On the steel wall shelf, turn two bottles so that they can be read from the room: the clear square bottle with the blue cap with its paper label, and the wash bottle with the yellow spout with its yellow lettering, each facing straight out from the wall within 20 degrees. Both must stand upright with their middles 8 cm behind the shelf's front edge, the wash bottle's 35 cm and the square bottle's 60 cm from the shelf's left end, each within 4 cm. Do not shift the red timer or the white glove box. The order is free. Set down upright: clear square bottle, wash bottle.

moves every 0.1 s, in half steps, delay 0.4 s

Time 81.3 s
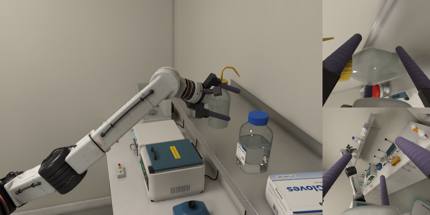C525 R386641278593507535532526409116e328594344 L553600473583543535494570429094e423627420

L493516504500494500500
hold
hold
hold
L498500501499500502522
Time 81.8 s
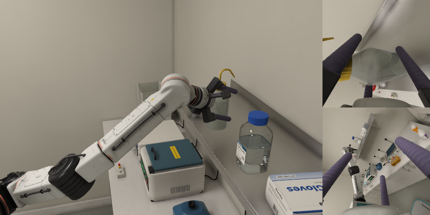C525 R386641278593507535532526409116e328594344 L552605479573542554512570430094e428633420

L498498501
L498498501500500500500
hold
hold
hold
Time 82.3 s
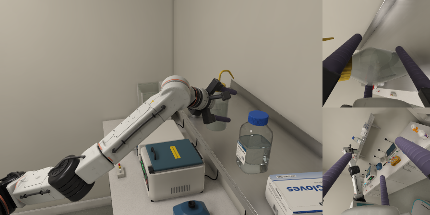C525 R386641278593507535532526409116e328594344 L552605479572542555513570430094e428634420

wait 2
L478486483
L458474465e480498469
L439462453500508500500e465494455
L430460453500516500500e450486448
L434466469500524500500e446476455
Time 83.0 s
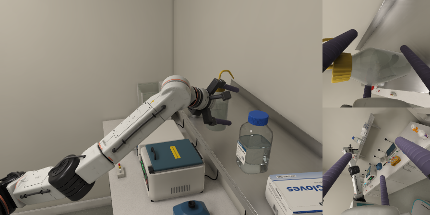C525 R386641278593507535532526409116e328594344 L552605479572542555513570430116e428634421

L446476486500532500500e450470471
L460484501498536501500e457466490
L474492511499536502500
L484496518500536500500
L488498519500536500500
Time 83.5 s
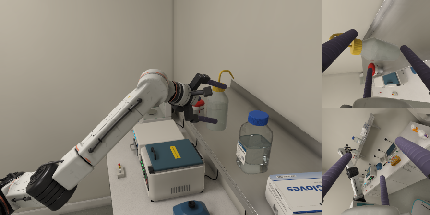C525 R386641278593507535532526409116e328594345 L537597468578542547504571429116e416630408

L488498519499536502500e488456540
L490498520498538501500e494458548
L492498521498538499500
L494498521500536500500
L496498522500536500500
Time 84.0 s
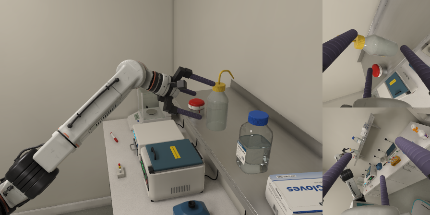C525 R386641278593507535532526409116e328594344 L530595470589542517480571432116e406619410

L496498522500536500500
L496498520500536500500e511474584
L499498518500536500500e518482590
L501500519498536501500e520488595
L501498519498534499500
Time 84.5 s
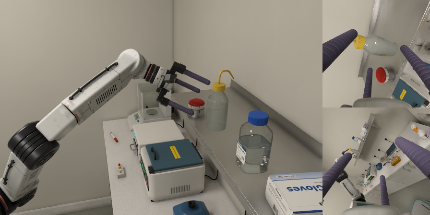C525 R386641278593507535532526409116e328594344 L529594475589542485457570443116e404607426

L501498517500530500500
L501498513500526500500
L498498508498516499500
L496496501
hold
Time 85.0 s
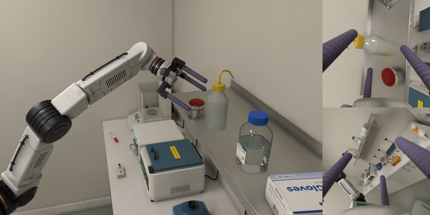C525 R386641278593507535532526409116e328594344 L530595480579542456441570461116e407601450

hold
hold
hold
L510506493
L524514482
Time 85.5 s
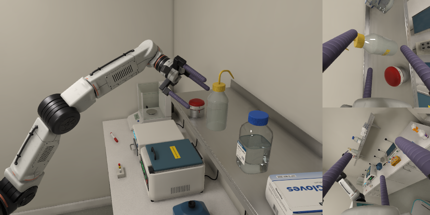C525 R386641278593507535532526409116e328594344 L530595482573542446436570468116e410602462

L533520472e528520483
L536520469502500499500
L537520467
L534518470
L530516475
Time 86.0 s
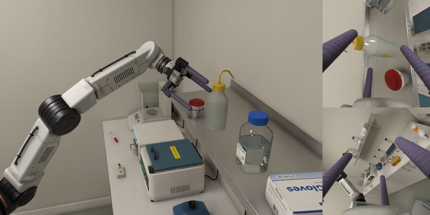C525 R386641278593507535532526409116e328594344 L533596480573542446436570468116e411603461

L524514480
L521512485
L516508488e520520495
L506502493
hold
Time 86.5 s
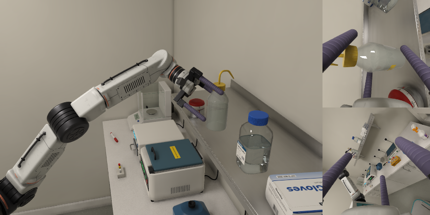C525 R386641278593507535532526409116e328594344 L544603472573543446436570469116e418608458

L496496499
hold
hold
hold
L498498499500498500475
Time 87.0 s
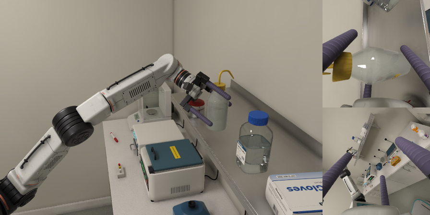C525 R387641278593507535532526409116e328594344 L548605469573543447436570469116e421611458

hold
L496496499498500499500
hold
L496496501
hold
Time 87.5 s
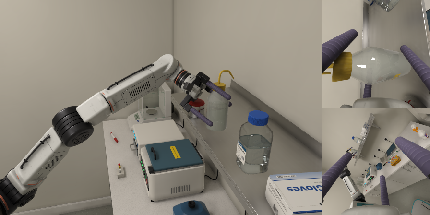C525 R386641278593507535532526409116e328594344 L549605469573543447436570468116e421611457

L496496501500500500496
hold
L496490501
L496484501
L494476498
L492472498
L492478498
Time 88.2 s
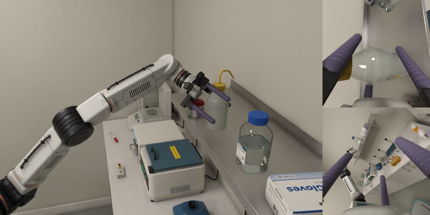C525 R386641278593507535532526409116e328594344 L549605469573542447436570468094e421611458

hold
hold
hold
hold
hold
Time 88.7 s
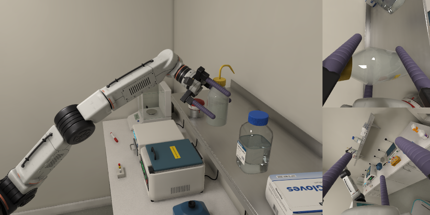C525 R386641278593507535532526409116e328594344 L549601469573542447436570468094e421611461

L492494498
L490492497
hold
hold
hold
L498496501502490501500
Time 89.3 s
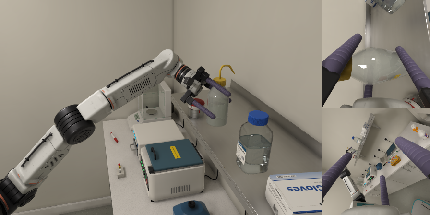C525 R387641278593507535532526409116e328594344 L549601469573542446436570468094e421611461

L501496502502478501500
L501494502501470498500
L499494504501466498500e495504424
L499494504500466500500
L502496507502466501500
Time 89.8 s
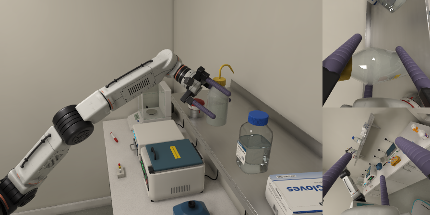C525 R387641279593507535532526409116e328594344 L549601470576543451438570465094e421611459

L501496511500464500500
L501496513500464500500e505528439
L499496510502464501500
L500496508500464500500
L498496508501466498500
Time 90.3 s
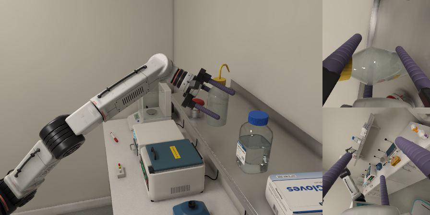C525 R386641278593507535532526409116e328594344 L551600471587543476452570447094e418611441

L497494510501466498500
L497494512500464500500e520538473
L497496512502464501500e524540480
L497498510502466501500e523536486
L495498509501466498500e524534490
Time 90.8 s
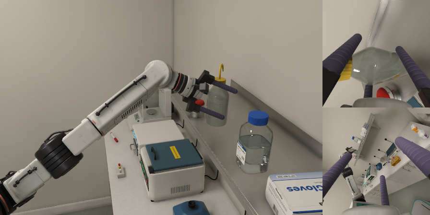C525 R386641278593507535532526409116e328594344 L552600474590542506472570434094e419618426

L495496511501466498500
L495496511500466500500
L493502510500468500500
L493510510500474500500
L494518507500482500500
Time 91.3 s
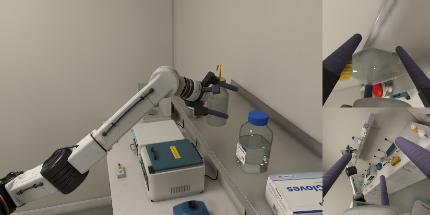C525 R386641278593507535532526409116e328594344 L552600477583542536495570429094e423627421

L494522505500488500500
L493512502
L494500500
hold
hold
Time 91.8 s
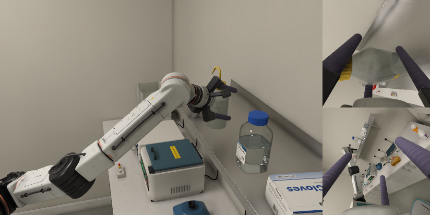C525 R386641278593507535532526409116e328594344 L552604479572542555513570430094e428632422

hold
hold
L498498501
L497500503
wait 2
L498500501500500500522
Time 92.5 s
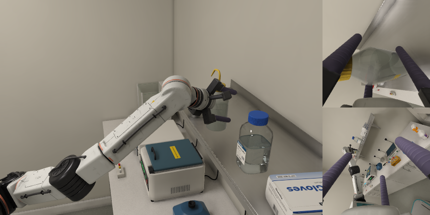C525 R386641278593507535532526409116e328594344 L552605479571542556514570430094e428634421

L498498501
hold
hold
hold
hold
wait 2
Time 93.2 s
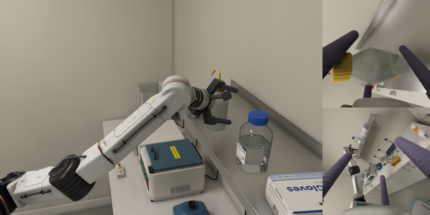C525 R386641278593507535532526409116e328594344 L552605479571542556514570430116e428634421

L481488486
L465478469e486500475
L448466456e478496467
L439462453497502503500e468486468
L434456456493510509500e461464483
L433452464490516514500
L434452475489520518500
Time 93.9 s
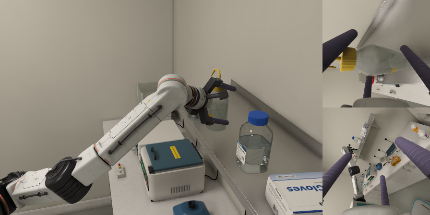C525 R386641278593507535532526409116e328594344 L547602475571542556514570430116e426634418

L437454482488522519500
L445462490488522519500
L453466497488520519500
L464474502491518518500
L473480507494516515500
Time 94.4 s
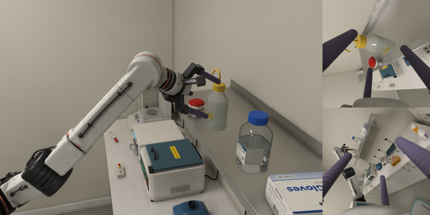C525 R386641278593507535532526409116e328594344 L530590464573553543496566425116e414623414

L486490506495510509500
hold
hold
L496498499
hold
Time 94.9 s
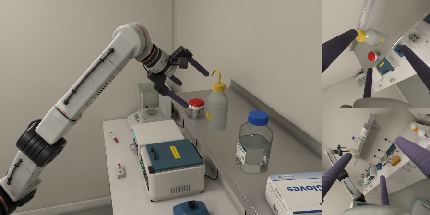C525 R386641278593507535532526409116e328594344 L519582463569568526474557422116e408609427

hold
L496498505
L496498505
hold
hold
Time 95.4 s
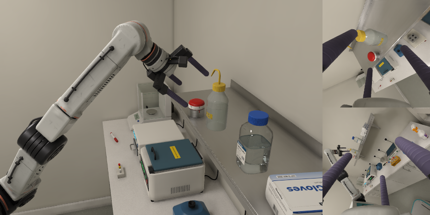C525 R386641278593507535532526409116e328594344 L519582463568568526473557422116e408608429

hold
hold
hold
hold
hold
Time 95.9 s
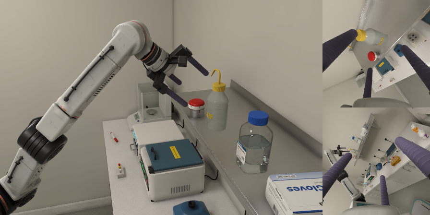C525 R386641278593507535532526409116e328594344 L519582463568568526473557422116e408608430

hold
hold
hold
hold
hold
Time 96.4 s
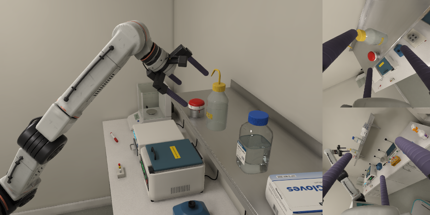C525 R386641278593507535532526409116e328594344 L519582463568568526473557422116e408608429

done
